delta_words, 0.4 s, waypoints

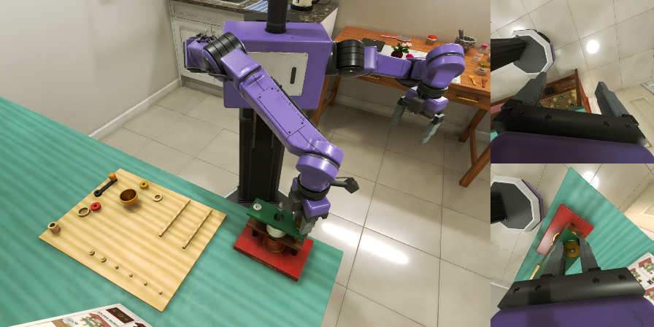R 153 580 397, 0 100 0, 27 0 -96, 29. L 510 502 685, 0 100 0, 50 0 -87, 94. Base. Camera 1553, 1 69 72, 100 -2 0

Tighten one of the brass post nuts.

R right 0 ccw 28 open 11 L left 1 up 1 tipaway 0 B499500500
